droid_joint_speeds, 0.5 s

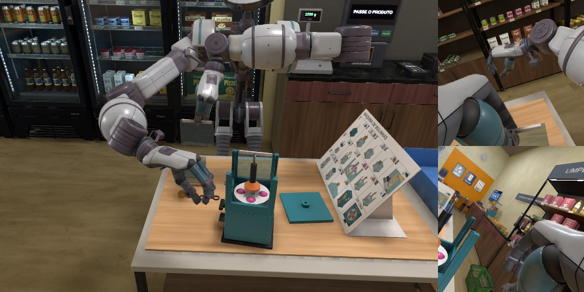R joints 94 37 -57 66 118 -48 -55, 957 -145 237, 28 48 -83, 42 72 56, 20, tips 22 38 153, 34 78 154, 9 79 154. L joints 130 18 -93 114 63 -83 111, 642 -177 302, 5 -25 -97, -99 -13 -1, 0, tips 21 -48 153, 25 -67 155, 9 -56 78. Torso joints 457. Base. Camera 1608 -92 764, -87 -1 -50, -2 100 1

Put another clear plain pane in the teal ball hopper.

[-0.01, 0.00, 0.00, 0.00, 0.00, 0.00, 0.00, 0.83, 0.000, 0.000, 0.000, 0.000, 0.000, 0.000, 0.000, 0.000, 0.000, 0.00, 0.07, 0.04, -0.48, 0.12, 0.25, -0.58, 1.00, 0.000, 0.000, 0.000, 0.000, 0.000, 0.000, 0.000, 0.000, 0.000, 0.002, 0.000, 0.000, 0.000]
